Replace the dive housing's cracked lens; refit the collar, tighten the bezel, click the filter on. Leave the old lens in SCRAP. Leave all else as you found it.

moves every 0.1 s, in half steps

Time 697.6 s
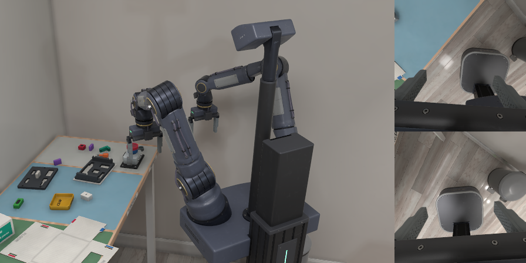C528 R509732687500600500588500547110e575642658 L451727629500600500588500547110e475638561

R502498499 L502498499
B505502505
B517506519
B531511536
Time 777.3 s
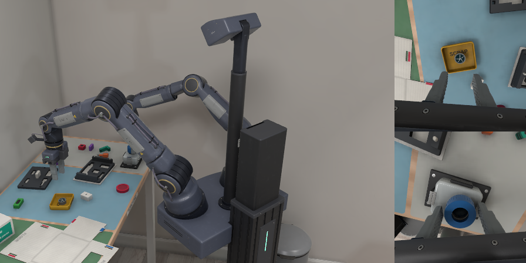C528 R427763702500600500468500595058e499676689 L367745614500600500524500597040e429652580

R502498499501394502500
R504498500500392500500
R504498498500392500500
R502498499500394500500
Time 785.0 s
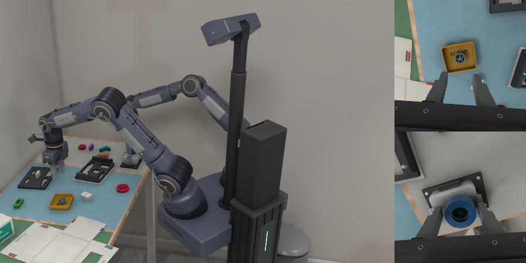C528 R427763702500600500527500596057e498675686 L367745614500600500524500597040e430652580

R504498498498396501500
R504500498500394500500
R503500501501394502500
R503498501501392502500
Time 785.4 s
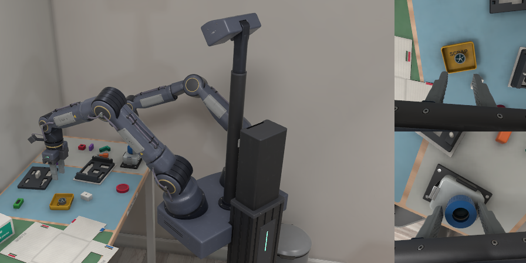C528 R427763702500600500449500586057e500677691 L367745614500600500524500597040e430652580

R503498501500396500500
R502498499500396500500
R502500499500394500500
R504500498500396500500e505518522
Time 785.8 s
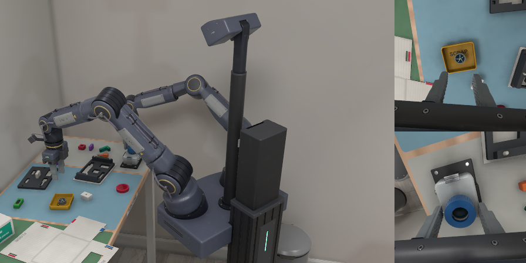C528 R427763702500600500403500524057e501679695 L367745614500600500524500597040e430652580

R504498500500396500500
R503498501501394502500
R502498499501392502500
R504498498500398500500
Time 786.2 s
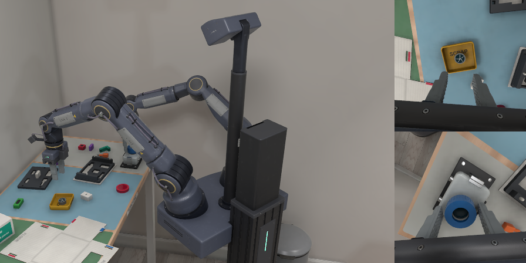C528 R427763702500600500415500447057e503682699 L367745614500600500524500597040e429651580

R504500498500414500500
R502500499500440500482
R502498499500464500500
R503498501500482500500
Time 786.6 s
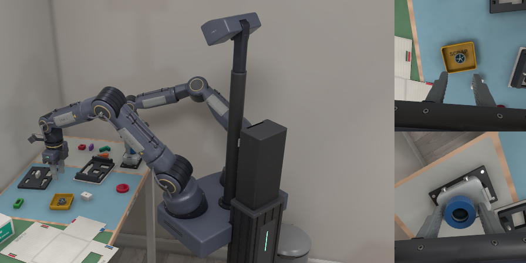C528 R427763702500600500450500413057e503684700 L367745614500600500524500597040e429651580

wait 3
R502498499500500500492
hold
hold
R503498501500526500500
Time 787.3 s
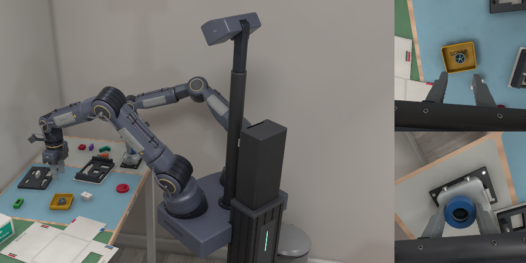C528 R427763702500600500451500413046e503684700 L367745614500600500524500597040e429651580

R503498501500556500500
R503498501501582502500
R503498501501596502500
R503498501500606500500e498494490
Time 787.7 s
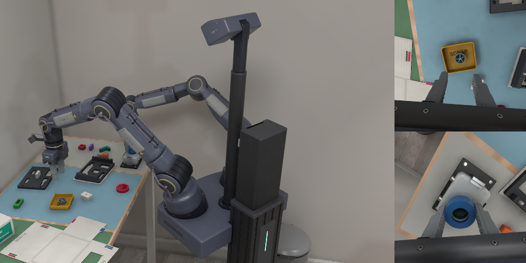C528 R427763702500600500408500460046e502682698 L367745614500600500524500597040e429651580

R503498501500606500500
R503498501500604500500
R504498500500608500500
R504498500500610500500
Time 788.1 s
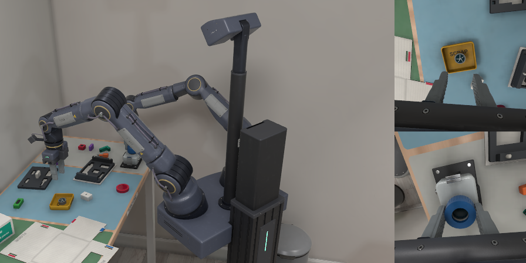C528 R427763702500600500408500539046e501679695 L367745614500600500524500597040e429651580

R504498500500608500500
R504498500500604500500
R504498500500608500500
R504498500500606500500
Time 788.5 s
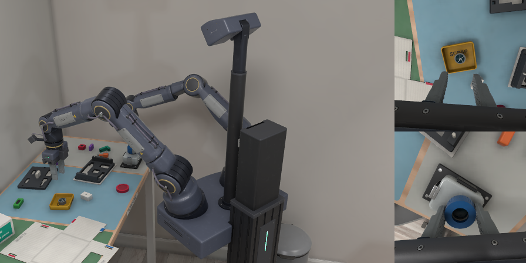C528 R427763702500600500463500593046e500677691 L367745614500600500524500597040e430651580

R504498500500606500500
R504498500500608500500
R504498500500608500500
R504498500500608500500
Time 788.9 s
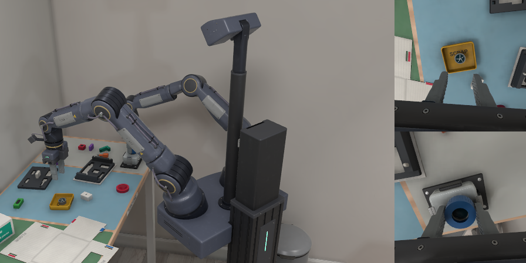C528 R427763702499600500541500591046e498674686 L367745614500600500524500597040e430651580

R504498500500606500500
R504498498500608500500
R504498498500606500500
R504498498500606500500
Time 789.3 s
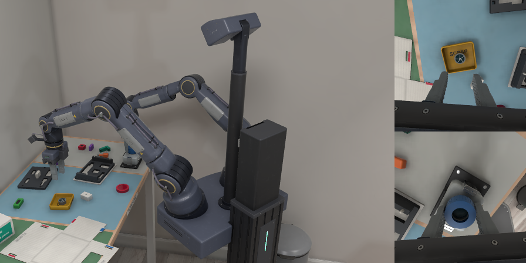C528 R427763702500600500594500533046e496673681 L367745614500600500524500597040e430651580

R504498498500606500500
R504498498500604500500
R504498498500604500500
R504498498500608500500e491502484
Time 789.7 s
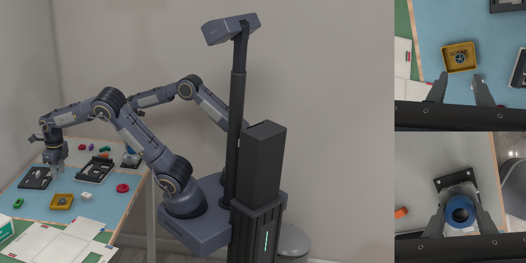C528 R427763702500600500590500456046e494672676 L367745614500600500524500597040e430651580

R504498498498606501500
R504498498498608501500
R504498498500606500500
R504498498500606500500
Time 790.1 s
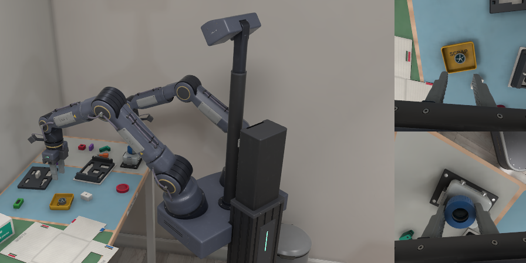C528 R427763702500600500531500405046e492672671 L367745614500600500524500597040e430651580

R504498498500604500500
R502498499500590500500
R502498499500570500500
R502498499500538500500
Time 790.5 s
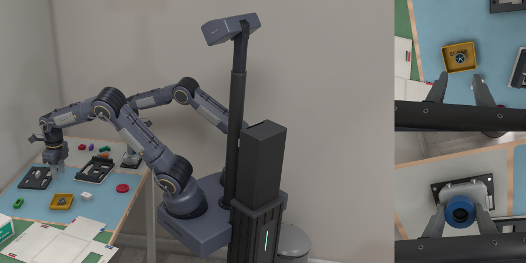C528 R427763702500600500472500404046e490673667 L367745614500600500524500597040e429651580

hold
hold
R502498499500500500511
hold
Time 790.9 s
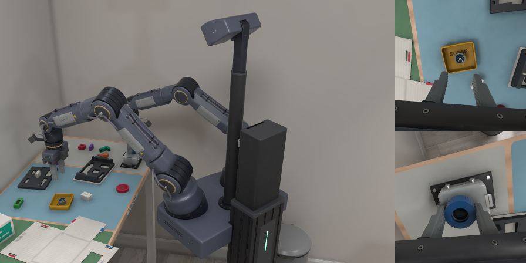C528 R427763702500600500469500405046e490673666 L367745614500600500524500597040e429651580

hold
hold
R504498500500496500500
R504498500500472500500
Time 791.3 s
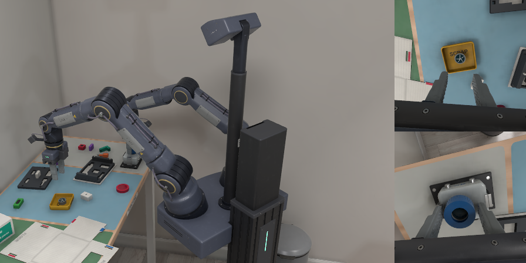C528 R427763702500600500473500404057e490673666 L367745614500600500524500597040e429651580

R503498501500444500500
R503500501500420500500
R503500501500400500500
R504498498500392500500
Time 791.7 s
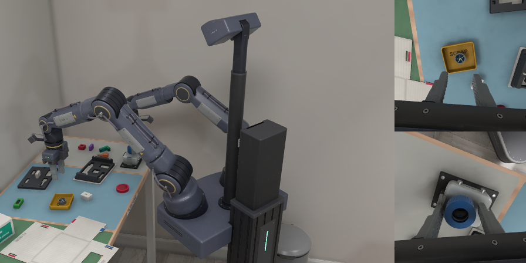C528 R427764702500600500537500407057e491672670 L367745614500600500524500597040e429651580

R504498498500392500500
R502498499500392500500
R503498501500392500500
R503498501500394500500
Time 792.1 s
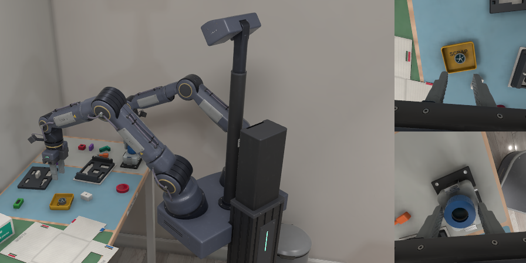C528 R427763702500600500593500463057e494672676 L367745614500600500524500597040e429651580

R502498499500392500500
R502498499500392500500
R504498498500390500500
R504500500500390500500
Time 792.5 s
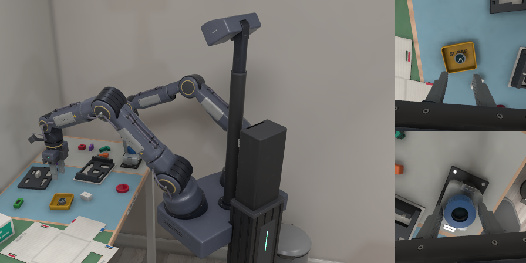C528 R427763702500600500590500543057e496673681 L367745614500600500524500597040e429651580

R503498501500390500500
R503498501500392500500
R502498499500392500500
R504498498500394500500
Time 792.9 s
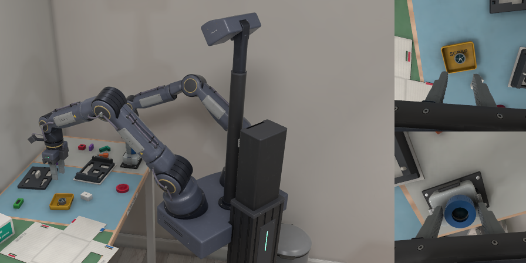C528 R427763702500600500531500595057e498674686 L367745614500600500524500597040e429651580

R504500498500392500500
R502498499500388500500
R503498501500392500500
R502498499500392500500
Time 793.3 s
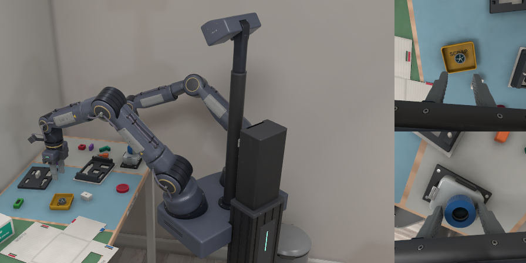C528 R427763702500600500450500587057e500676691 L367745614500600500524500597040e429651580

R504500498500396500500
R502500499500414500500
R503500501500436500482
R502498499500462500500
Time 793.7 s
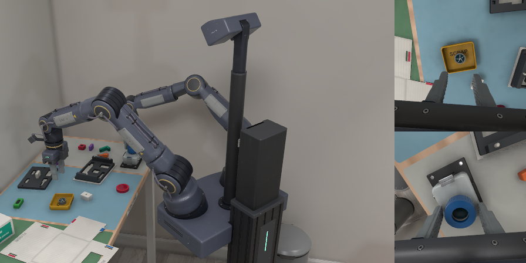C528 R427763702500600500411500546057e501679694 L367745614500600500524500597040e429651580

R504498498501482502500
R504498498501494502500
hold
hold
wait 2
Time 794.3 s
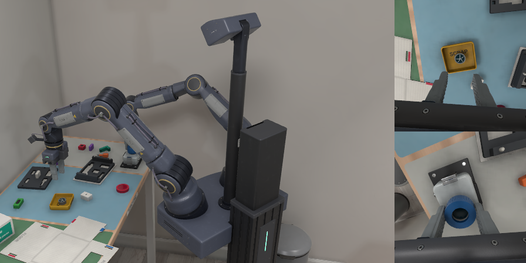C528 R427763702500600500409500541047e501678694 L367745614500600500524500597040e430651580

R504498500500528500500
R504498500500558500500
R504498500500582500500
R504498500500600500500e493496488
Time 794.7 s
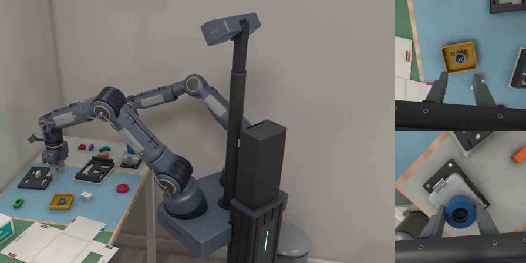C528 R427764702500600500437500578047e500677692 L367745614500600500524500597040e430651580

R504498500500610500500
R504498500500610500500
R504498500500614500500
R502498499500490500500
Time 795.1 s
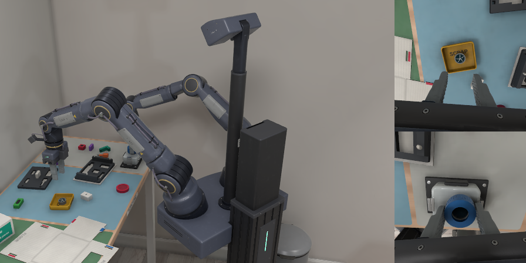C528 R427764702500600500503500600048e499675688 L367745614500600500524500597040e430651580

R500498500
hold
hold
hold
R502498499501516502500
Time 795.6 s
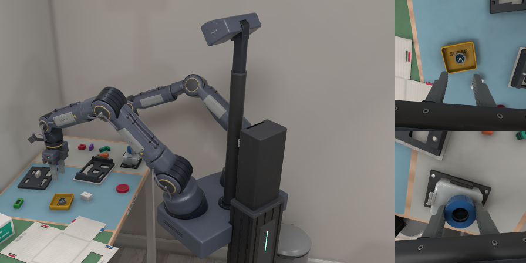C528 R427764702500600500478500598046e499676690 L367745614500600500524500597040e430651580

R502498499501532502500
R504498500500538500500
R504498500500538500490
R502498499500526500500
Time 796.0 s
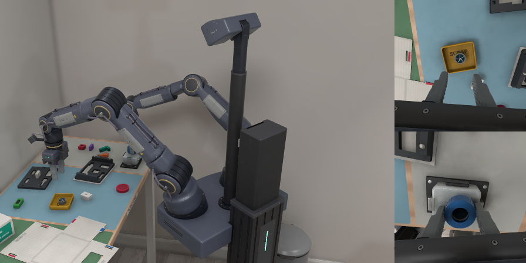C528 R427764702500600500501500600048e499675688 L367745614500600500524500597040e430651580

R502498499
hold
hold
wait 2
R502498499500518500500
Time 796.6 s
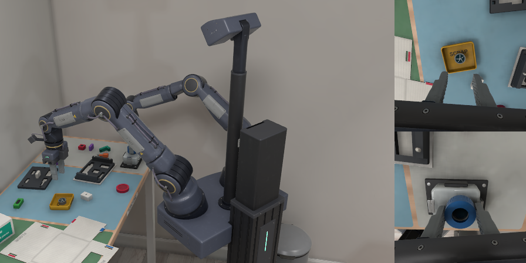C528 R427764702500600500505500600047e499675688 L367745614500600500524500597040e430651580

R502498499500536500500
R502498499500544500500
R504498500500540500500
R502498499501524502500
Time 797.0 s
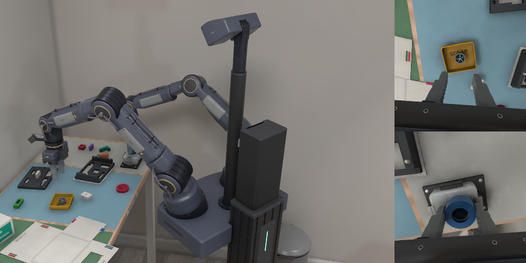C528 R427764702500600500530500595046e498675687 L367745614500600500524500597040e430651580

hold
hold
R504498498500514500500
R504498498500522500500
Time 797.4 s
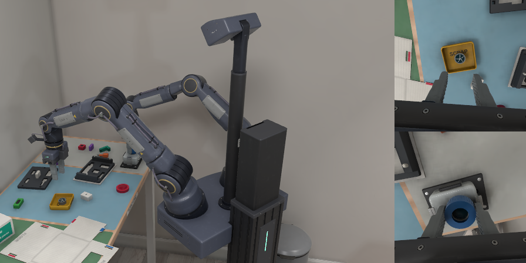C528 R427764702499600500535500594046e498674686 L367745614500600500524500597040e429651580

R502498499500526500500
R502498499500522500500
R504498498500514500500
hold
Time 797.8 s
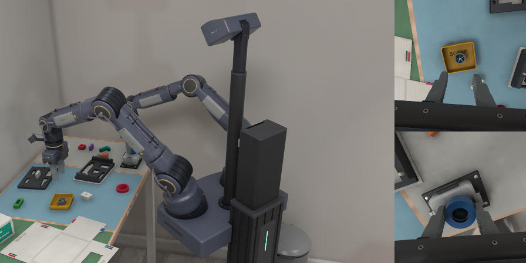C528 R427764702500600500547500588047e498674685 L367745614500600500524500597040e429651580

hold
R502498499500520500500
R502498499500536500500
R502498499500542500500
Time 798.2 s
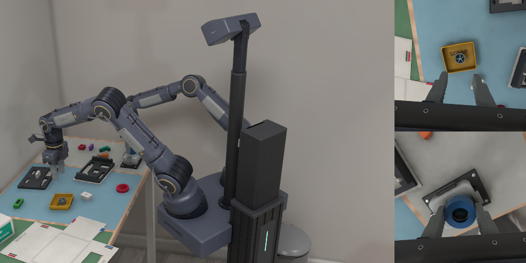C528 R427764702500600500558500581047e497674684 L367745614500600500524500597040e430651580

R502498499500540500500
R504498498500524500500
R504498498501512502500
hold
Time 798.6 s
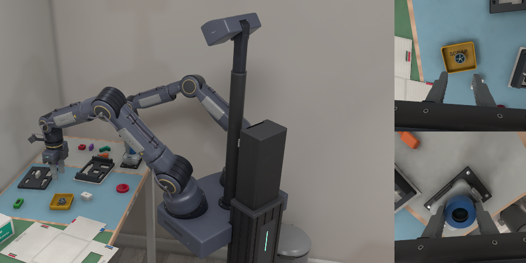C528 R427764702500600501571500570047e497673683 L367745614500600500524500597040e429651580

hold
R502498499500504500517
R502494499
R502476499
R503450497500506500524
R502418480500520500500
